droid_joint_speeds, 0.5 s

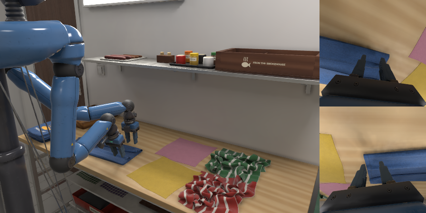R joints -8 -21 128 -2 -90 0, 364 -186 61, 30 0 -95, -12 99 -4, 38. L joints -41 35 61 -3 -92 -132, 524 -148 64, 9 0 -100, 12 -99 1, 40. Torso joints 723. Base. Camera -579 -1052 724, 80 51 -30, 53 -85 -2

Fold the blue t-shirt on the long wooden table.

[-0.05, -0.01, -0.04, -0.01, 0.04, 0.23, 0.56, -0.04, 0.14, -0.30, 0.00, 0.14, -0.13, 0.58, 0.000, 0.000, 0.000, 0.000]
